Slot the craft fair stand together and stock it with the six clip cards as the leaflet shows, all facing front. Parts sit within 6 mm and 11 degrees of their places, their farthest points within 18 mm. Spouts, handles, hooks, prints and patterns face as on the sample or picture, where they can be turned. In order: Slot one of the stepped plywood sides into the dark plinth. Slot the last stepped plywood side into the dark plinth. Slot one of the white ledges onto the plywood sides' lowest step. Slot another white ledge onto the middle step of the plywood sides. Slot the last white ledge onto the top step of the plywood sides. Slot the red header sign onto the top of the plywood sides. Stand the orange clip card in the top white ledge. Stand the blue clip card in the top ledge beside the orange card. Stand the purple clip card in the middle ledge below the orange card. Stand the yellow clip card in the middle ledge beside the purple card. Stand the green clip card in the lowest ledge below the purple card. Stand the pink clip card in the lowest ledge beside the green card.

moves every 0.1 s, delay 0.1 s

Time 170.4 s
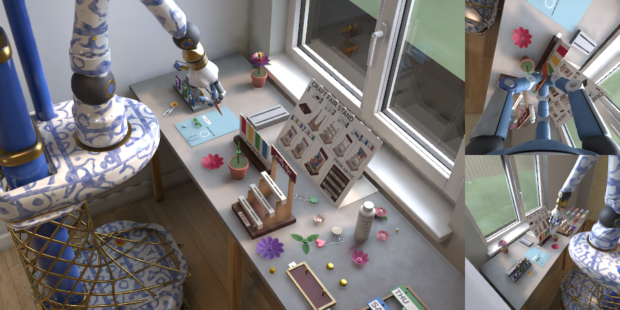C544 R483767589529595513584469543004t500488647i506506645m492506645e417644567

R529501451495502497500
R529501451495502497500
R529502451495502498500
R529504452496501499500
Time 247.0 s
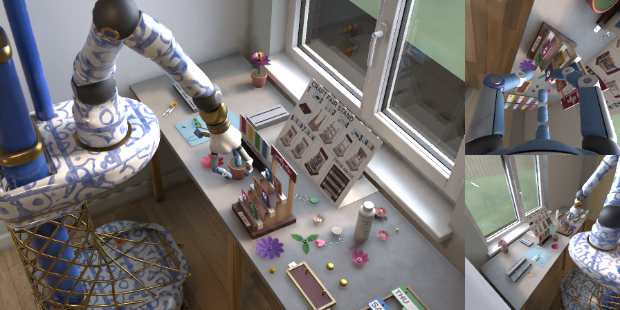C544 R499780529531595492586476545039t500473646i524514646m476514647e434656516

hold
hold
hold
hold
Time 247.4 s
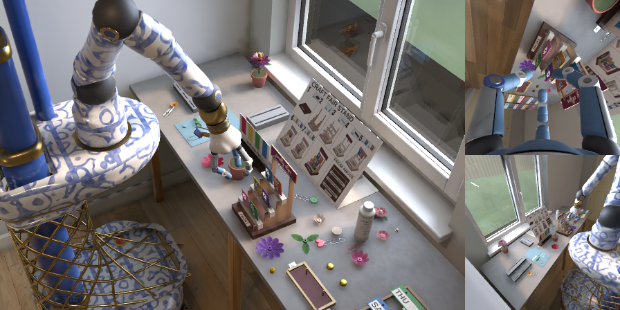C544 R499780529531595492586476545039t500473646i524514646m476514647e434656516

hold
hold
hold
hold
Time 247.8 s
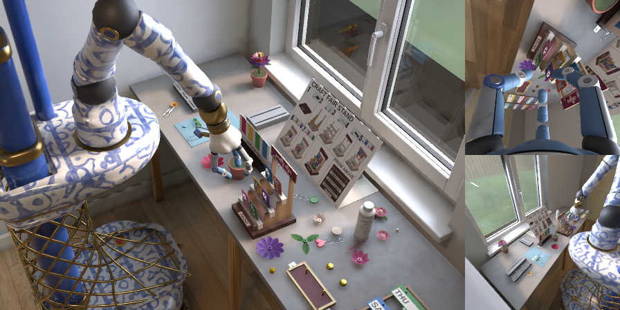C544 R499780529531595492586476545039t500473646i524514646m476514647e434656516

done
